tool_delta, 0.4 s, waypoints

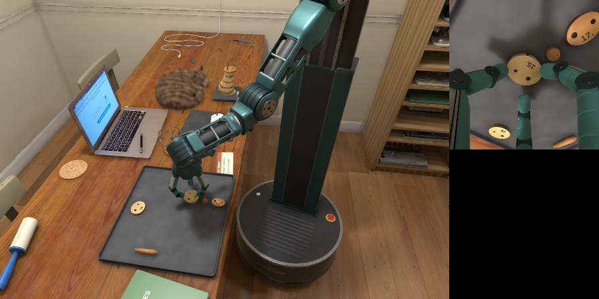R -129 781 682, 0 100 0, 7 0 -100, 46, tips 0 -31 153, 27 16 152, -27 16 152. Base. Camera 827, -1 67 75, 100 2 0

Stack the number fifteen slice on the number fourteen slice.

R500500519500500500501t500500500i500500500m499500500 B500500500
